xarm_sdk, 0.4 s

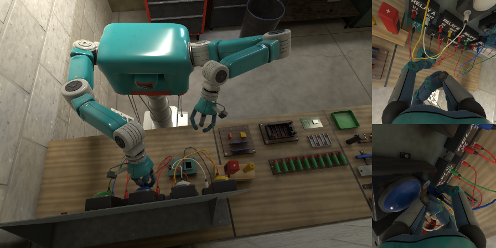R 628 57 1165, 55 13 -83, -83 25 -51, 0, tips 0 22 80, 15 0 123, 0 -7 99, -7 0 121. L 423 249 1194, 58 -18 -80, 76 -24 60, 0, tips 0 -22 80, 15 0 123, 0 7 98, -15 0 123. Base. Camera 712 187 1860, -42 1 -91, 0 100 1
right.set_servo_cartesian([627.6, 56.9, 1165.3, -148.6, 14.3, -98.5])
right.set_gripper_position(0)
right.move_thumb(0.0, 22.1, 80.1)
right.move_index(14.6, 0.0, 123.4)
right.move_middle(0.0, -7.4, 98.6)
right.move_ring(-7.1, 0.0, 121.0)
left.set_servo_cartesian([423.2, 249.0, 1193.9, 142.9, -0.3, 72.8])
left.set_gripper_position(0)
left.move_thumb(0.0, -22.1, 79.9)
left.move_index(15.1, 0.0, 122.9)
left.move_middle(0.0, 7.4, 98.1)
left.move_ring(-15.2, 0.0, 122.7)
base.move(0.0, 0.0, 0.0)

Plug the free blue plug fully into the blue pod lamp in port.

right.set_servo_cartesian([632.7, 54.3, 1164.2, -152.2, 25.8, -100.0])
right.move_thumb(0.0, 23.6, 85.4)
right.move_index(-2.7, 0.0, 113.8)
right.move_middle(0.0, -17.2, 87.0)
right.move_ring(9.7, 0.0, 109.7)
left.set_servo_cartesian([423.8, 249.0, 1193.7, 143.0, -0.2, 72.8])
left.move_thumb(0.0, -23.4, 85.1)
left.move_index(15.0, 0.0, 123.0)
left.move_middle(0.0, 16.7, 86.7)
left.move_ring(-15.0, 0.0, 122.7)
base.move(0.1, 0.0, 0.0)
